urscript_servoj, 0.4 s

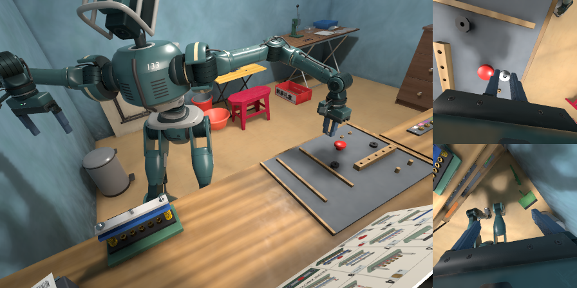R joints 129 65 -102 125 -64 100 -120, 329 -255 310, 0 0 -100, 0 -100 0, 110. L joints 88 123 -105 83 93 -74 -100, 104 704 81, 0 1 -100, -86 -51 0, 23. Torso joints 315. Base. Camera 858 372 623, -79 -14 -60, -8 99 -13
servoj([2.2432, 1.1353, -1.7825, 2.1821, -1.1112, 1.7393, -2.0862]) # right
rq_move(0) # right
servoj([1.5322, 2.1425, -1.8246, 1.4457, 1.6233, -1.2880, -1.7447]) # left
rq_move(202) # left
set_torso([0.315])
set_base([0.000, 0.000, 0.0000])

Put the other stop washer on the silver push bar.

servoj([2.2425, 1.1360, -1.7828, 2.1831, -1.1122, 1.7378, -2.0862]) # right
servoj([1.4925, 2.1665, -1.7636, 1.8196, 1.5531, -1.3103, -1.3873]) # left
rq_move(223) # left
set_base([0.000, 0.000, 0.0002])
